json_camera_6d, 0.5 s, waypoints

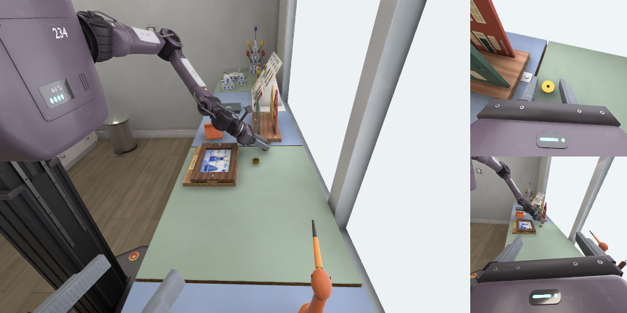R -114 130 237, 38 -46 81, 88 -9 -46, 110. L 123 -50 902, 82 42 39, 12 53 -84, 43. Base. Camera 482, -4 -84 -54
{"right": {"position": [-0.114, 0.130, 0.237], "rotation": [-0.280, -0.885, -0.372, 0.883, -0.085, -0.461], "gripper": 0.110}, "left": {"position": [0.123, -0.050, 0.902], "rotation": [0.557, -0.735, -0.387, 0.123, 0.533, -0.837], "gripper": 0.043}, "base": [0.000, 0.000, 0.000]}

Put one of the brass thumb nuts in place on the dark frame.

{"right": {"position": [-0.114, 0.130, 0.237], "rotation": [-0.281, -0.885, -0.372, 0.883, -0.086, -0.461], "gripper": 0.110}, "left": {"position": [0.123, -0.042, 0.907], "rotation": [0.556, -0.736, -0.387, 0.123, 0.533, -0.837], "gripper": 0.020}, "base": [0.000, 0.000, 0.000]}
